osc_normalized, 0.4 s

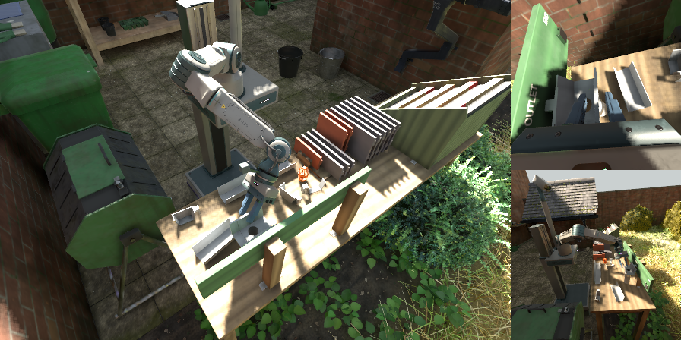R 642 -315 235, 16 -65 -74, -97 3 -23, 32. Base. Camera 1015 -572 965, -52 40 -75, 61 80 1

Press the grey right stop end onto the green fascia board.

[-0.176, 0.350, 0.179, 0.011, -0.011, 0.014, 0.42, 0.000, 0.000, 0.000]
